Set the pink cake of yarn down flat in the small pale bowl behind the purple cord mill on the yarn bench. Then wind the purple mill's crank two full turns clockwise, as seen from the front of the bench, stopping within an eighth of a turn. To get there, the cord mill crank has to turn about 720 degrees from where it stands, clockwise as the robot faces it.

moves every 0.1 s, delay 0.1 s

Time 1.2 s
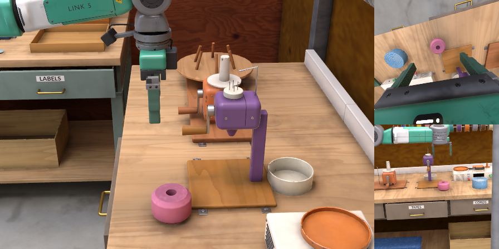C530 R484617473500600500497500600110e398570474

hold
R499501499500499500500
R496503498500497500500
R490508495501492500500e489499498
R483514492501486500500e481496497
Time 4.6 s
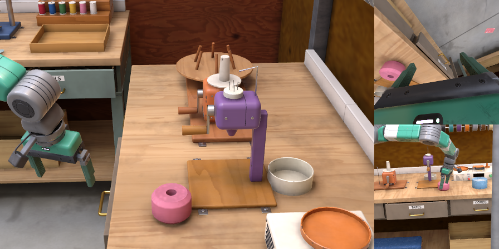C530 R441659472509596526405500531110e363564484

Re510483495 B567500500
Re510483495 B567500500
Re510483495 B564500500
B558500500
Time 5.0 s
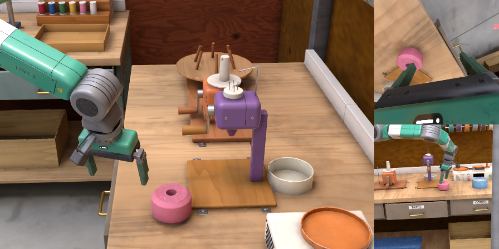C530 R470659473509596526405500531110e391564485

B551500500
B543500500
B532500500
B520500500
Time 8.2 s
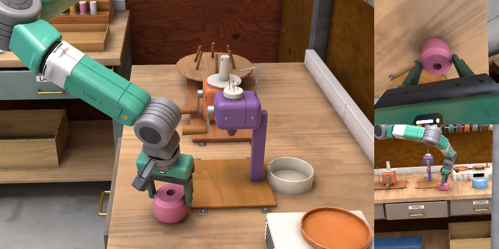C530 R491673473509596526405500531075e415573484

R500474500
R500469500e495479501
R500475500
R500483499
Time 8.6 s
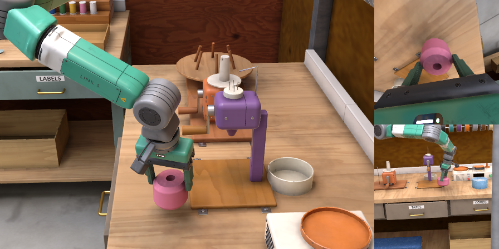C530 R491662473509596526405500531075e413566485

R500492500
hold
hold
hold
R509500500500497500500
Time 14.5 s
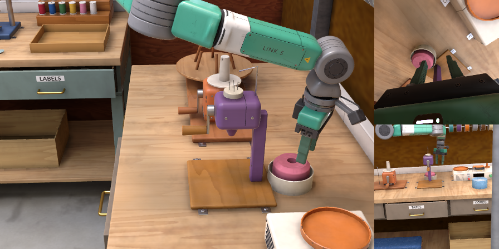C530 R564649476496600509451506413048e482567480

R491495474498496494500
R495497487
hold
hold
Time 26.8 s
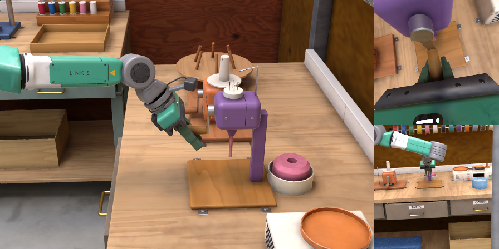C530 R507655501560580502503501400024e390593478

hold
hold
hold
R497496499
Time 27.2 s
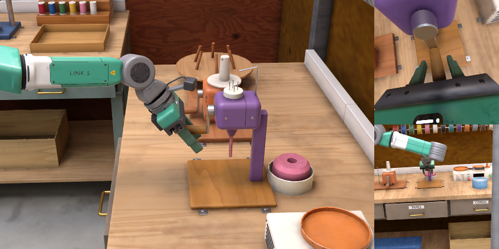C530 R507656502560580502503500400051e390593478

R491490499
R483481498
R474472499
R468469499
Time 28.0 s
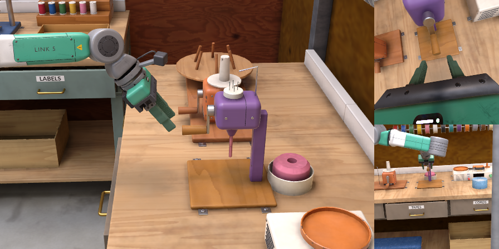C530 R489639501560580502503500400051e370583476

hold
R499500500
hold
hold
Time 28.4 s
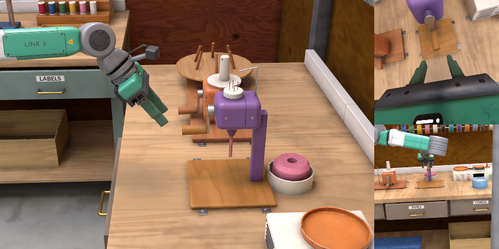C530 R487638501560580502503500400051e369582476

hold
hold
hold
hold
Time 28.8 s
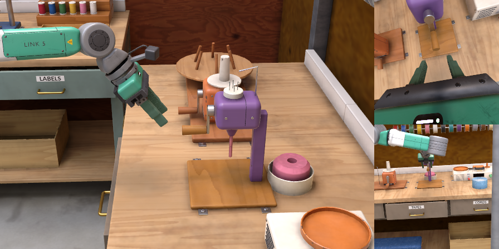C530 R487638501560580502503500400051e369582476

hold
hold
hold
hold
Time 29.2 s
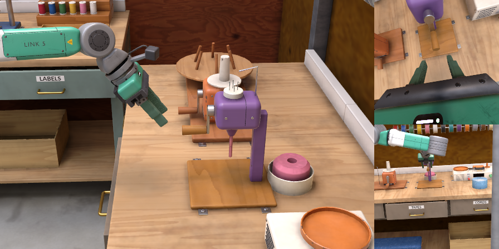C530 R487638501560580502503500400051e369582476

done
